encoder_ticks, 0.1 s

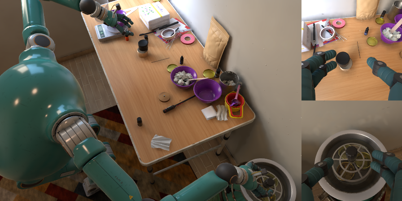R joints 34 79 2 80 -132 44 -53, 627 -655 50, 67 -34 -66, -42 -91 3, 69, tips 0 -43 146, 12 45 146, -12 43 147. L joints 97 108 -53 137 -110 47 -40, 542 239 220, 68 -29 -67, -39 -92 1, 55, tips 0 37 145, 12 -36 146, -12 -36 146. Torso joints 230. Base. Camera 163 -665 1030, 25 49 -84, 85 -52 -5
2439,2952,2069,2962,544,2548,1448,69,0,-43,146,12,45,146,-12,43,147,3152,3277,1445,3606,797,2582,1587,55,0,37,145,12,-36,146,-12,-36,146,230,0,0,2048

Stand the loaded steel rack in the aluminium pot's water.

2278,2993,2201,3085,550,2580,1516,75,0,-46,146,12,46,146,-12,46,147,3152,3277,1445,3606,795,2582,1588,56,0,37,145,12,-36,146,-12,-36,147,231,0,0,2048
